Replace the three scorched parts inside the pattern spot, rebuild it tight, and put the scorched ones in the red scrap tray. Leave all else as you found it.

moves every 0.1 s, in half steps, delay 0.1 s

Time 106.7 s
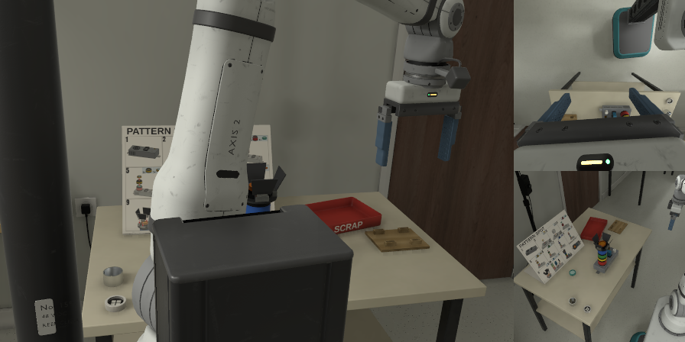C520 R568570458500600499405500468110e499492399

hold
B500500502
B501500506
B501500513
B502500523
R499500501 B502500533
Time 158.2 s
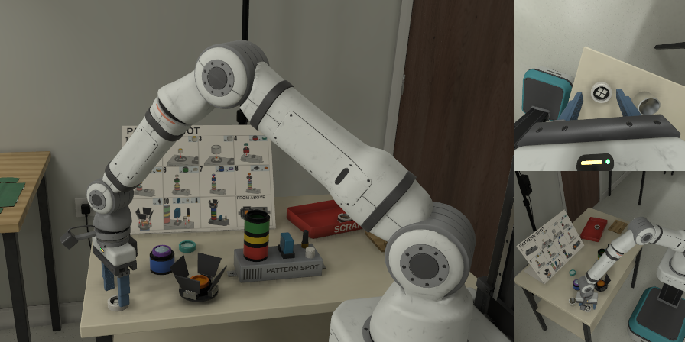C520 R434660489500600500438500578062e493535460

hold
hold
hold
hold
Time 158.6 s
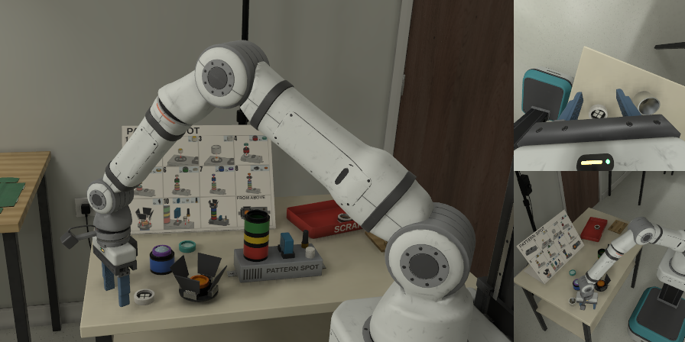C520 R434660489500600500438500578062e493535460

R517500511
R536500520
R552500530
R553498531
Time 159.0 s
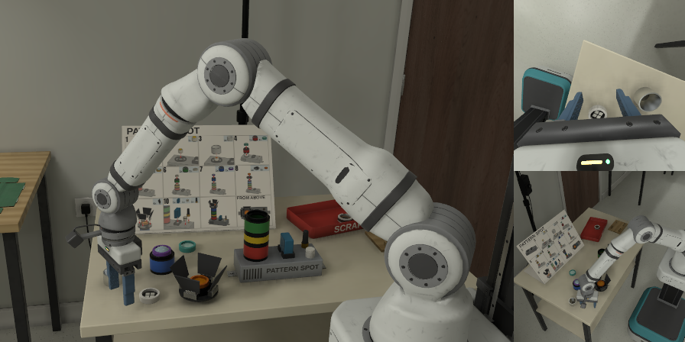C520 R439660492500600500438500578062e496533462

R545500529
R532500519
R516500509
hold
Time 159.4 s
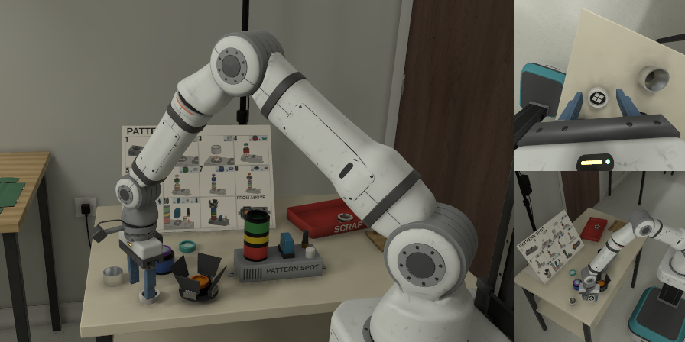C520 R447660497500600500438500578062e499531465

hold
hold
R511494500
R520490499
R518496501
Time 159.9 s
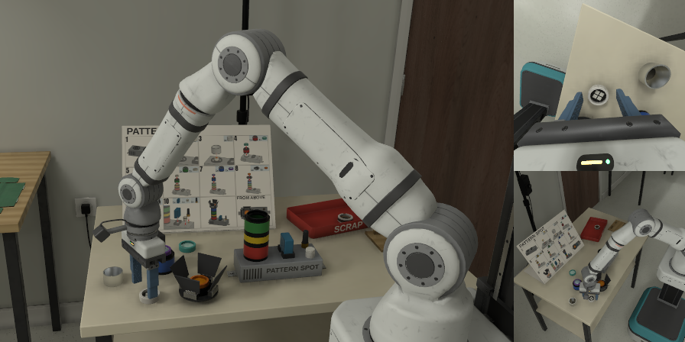C520 R448660497500600500438500578062e500530465

R510506501
hold
hold
R500500500
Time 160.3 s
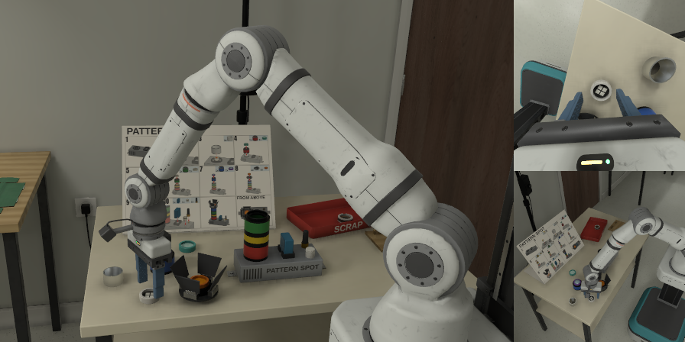C520 R450660497500600500438500578062e501530465

hold
R500502500
R502508504
R500518508
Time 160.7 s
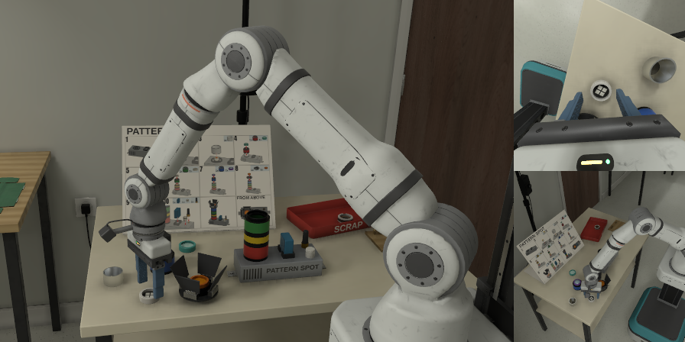C520 R450660497500600500438500578062e500530466

R499524507
R500522503
R500512500
hold
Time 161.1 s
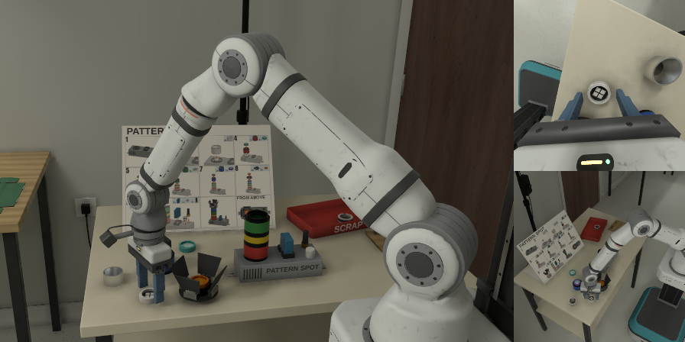C520 R450665498500600500438500578062e499533467

hold
R501500499
R501500499500500500479
hold
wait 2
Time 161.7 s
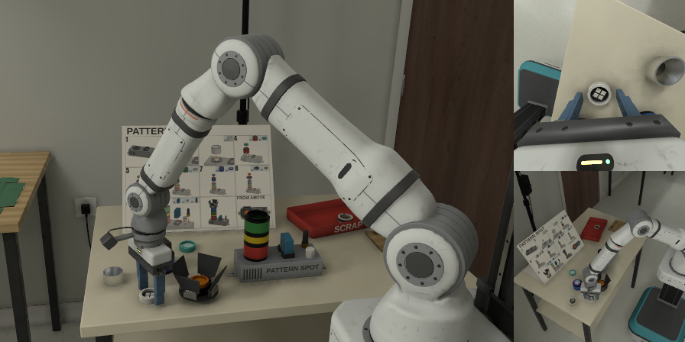C520 R450665498500600500438500578054e499533467

hold
hold
R500496500
R500474500
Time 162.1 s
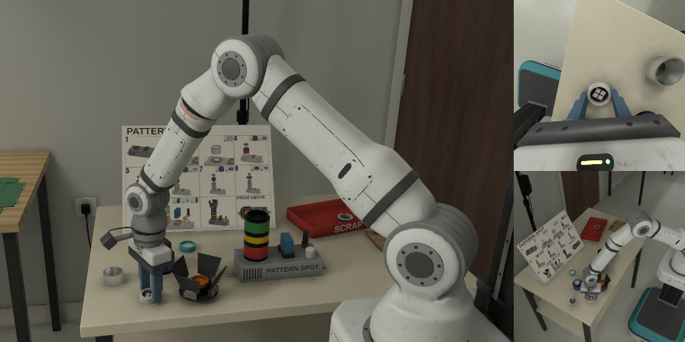C520 R450665498500600500438500578043e499533467

R500446500
R503414503499504501500
R507394504499512501500
R524390512500526500500
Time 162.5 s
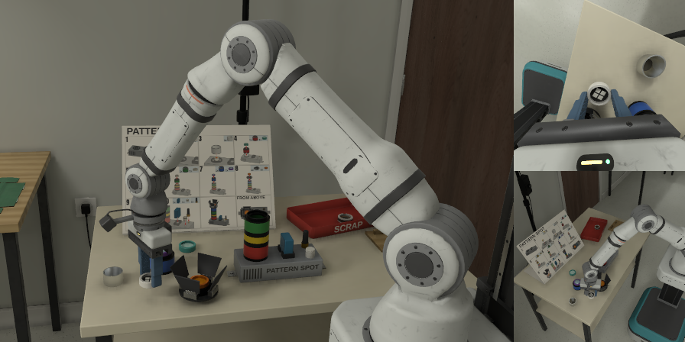C520 R451650499499600500441500581043e505524464

R543396522500538500500
R562408534499548499500
R575420541499552499500
R585432545499556499500
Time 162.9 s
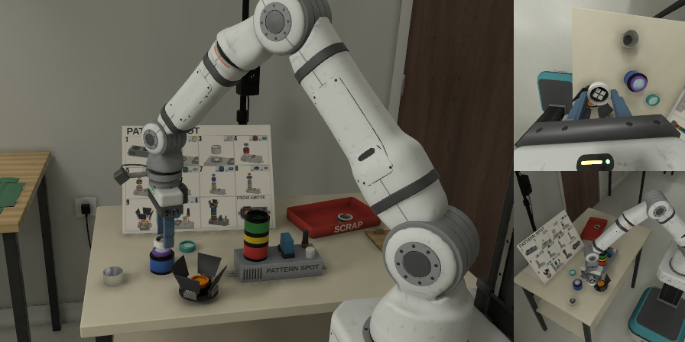C520 R462630505500600500469500595043e519512461

R589442549500560500500
R595450551501562499500
R598458554500564497500
R599468553499566499500
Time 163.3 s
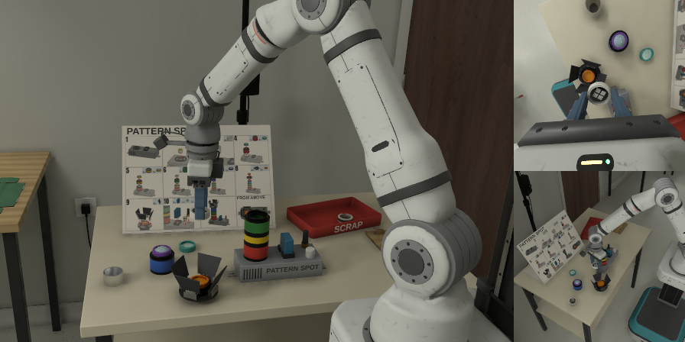C520 R481620515500600500512500599043e532505461

R600478554500568500500
R599490553501570499500
R593504550501568499500
R570522539500558500500
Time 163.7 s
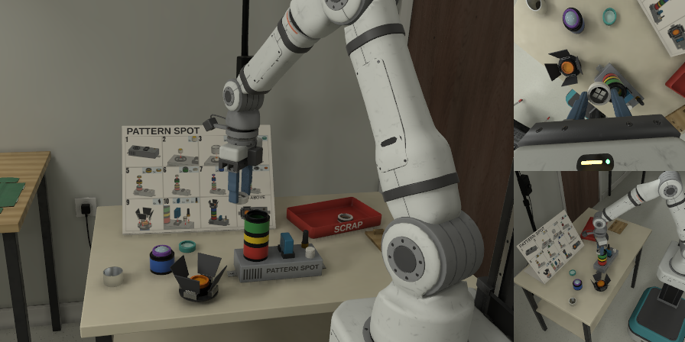C520 R501617526500600500558500582043e542503464

R546536527500546500500
R522540512500528497500
R506538503
R500522500
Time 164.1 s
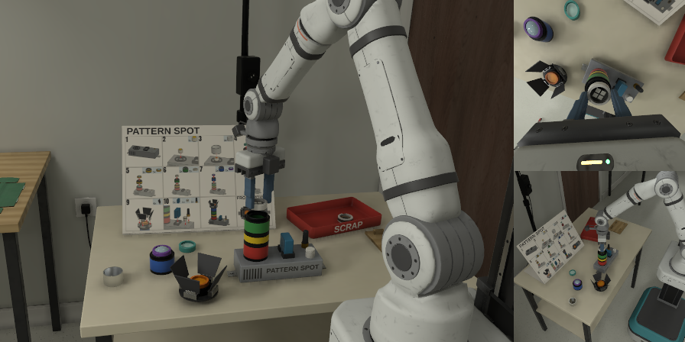C520 R507625530500600500575500567043e542505469

hold
R500500500
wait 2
R503508497
R504514496
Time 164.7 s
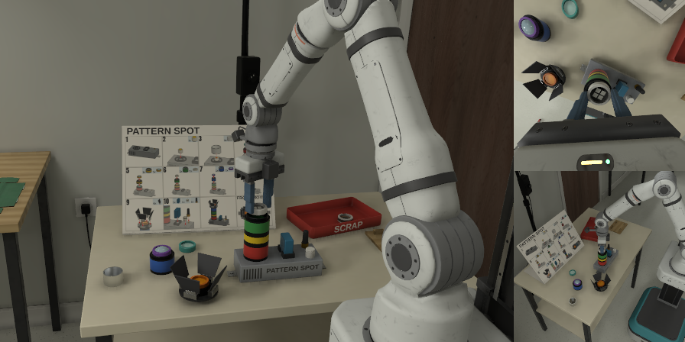C520 R507626530500600500574500567043e542506469

R503518497
R501516499
hold
R500508500
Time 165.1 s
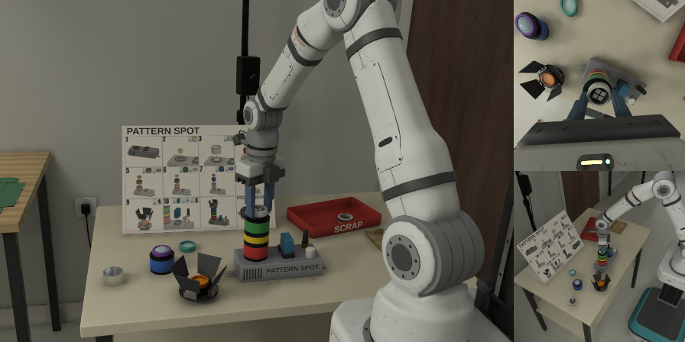C520 R507628529500600500574500567043e541506470

hold
hold
R499506501
hold
hold
R499506501500500500509
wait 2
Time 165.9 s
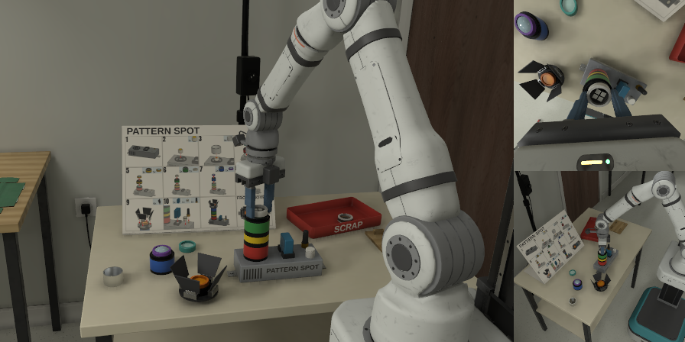C520 R507628529500600500574500567043e541506470

hold
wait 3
R499506499
hold
R500506497
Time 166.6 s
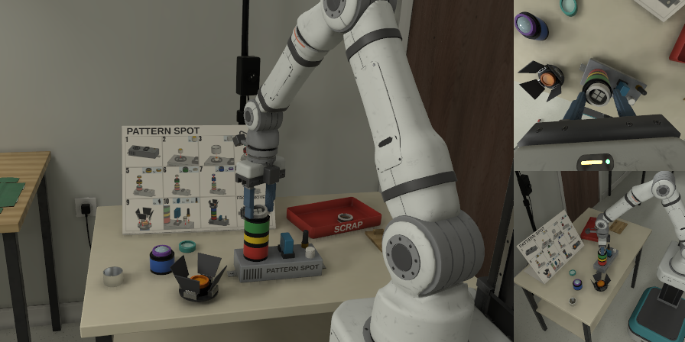C520 R508628529500600500574500567052e541506470

hold
R500506497500500500500
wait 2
R499506499500500500489
hold
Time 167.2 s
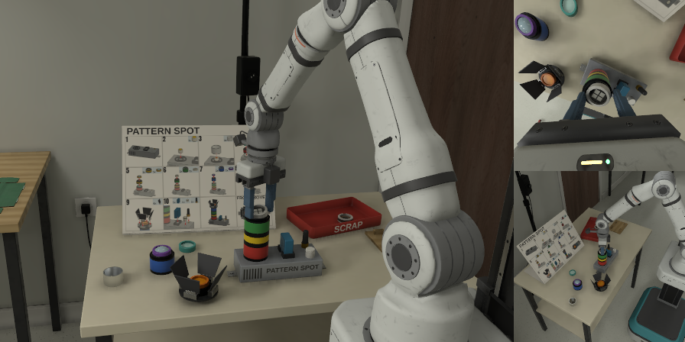C520 R507628529499600500574501567052e541506470

hold
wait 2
R503506500
hold
hold
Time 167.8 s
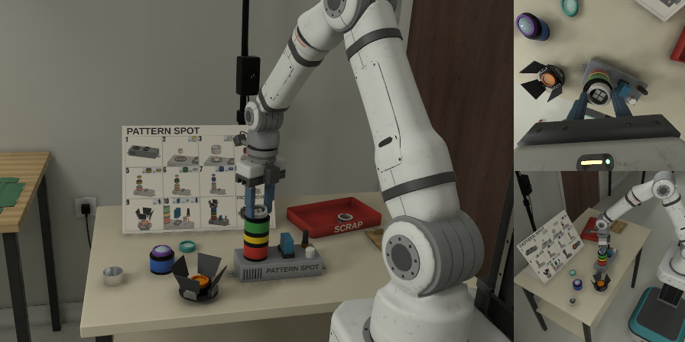C520 R507628529499600500575501567044e541506470

R503506500501500499510
R503506500501500499508
hold
hold
hold
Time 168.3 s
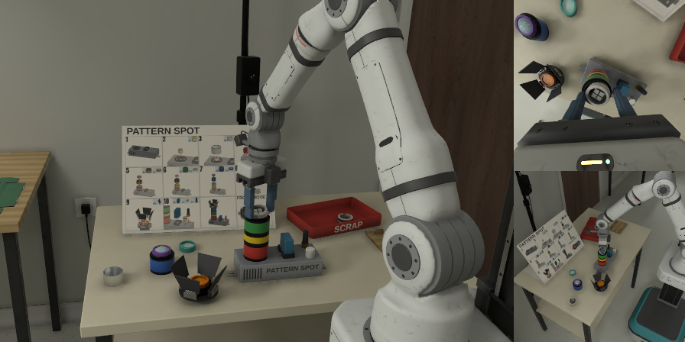C520 R508628529499600500575501567052e542506470

R500506500
R499506499
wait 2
R499506499499500499489
hold
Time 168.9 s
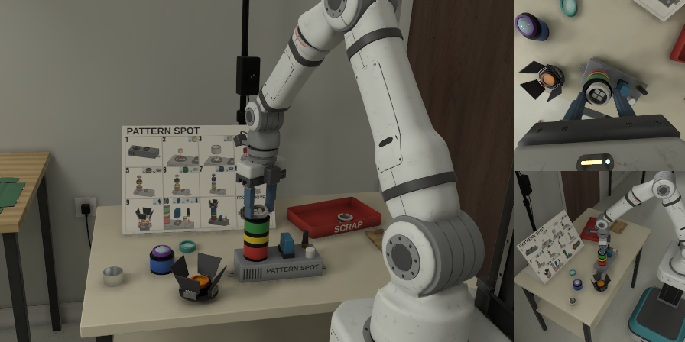C520 R508628529499600500575501567052e541506470

hold
hold
hold
hold
R501506501
